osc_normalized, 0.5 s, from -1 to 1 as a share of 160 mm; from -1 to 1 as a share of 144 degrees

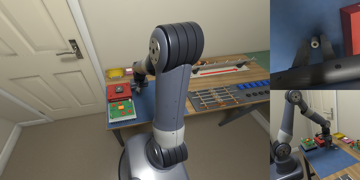R 446 40 19, 0 0 -100, -2 100 0, 24. Base. Camera 14 141 624, 60 -10 -80, -17 -99 0

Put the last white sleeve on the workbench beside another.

[-0.020, 0.014, 0.158, 0.000, 0.000, 0.000, 0.56, 0.000, 0.000, 0.000]
